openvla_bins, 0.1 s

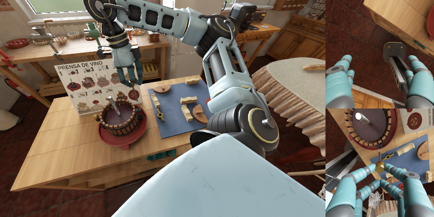R -105 -102 418, 15 64 76, 17 -77 61, 13, tips 19 -14 130, 19 15 131, -19 5 127, -19 -5 127. L -412 218 132, 0 61 79, 72 -55 43, 112, tips 19 66 131, 19 -66 131, -19 -66 131, -19 66 131. Base. Head -44 52. Camera 583, 0 -61 -79

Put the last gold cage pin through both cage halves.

129 132 134 130 127 129 0 128 128 128 128 128 128 128 128 128 128 128 128 128 128 128 128 128 128 255 128 128 128 128 128 128 128 128 128 128 128 128 128 128 128 128 128
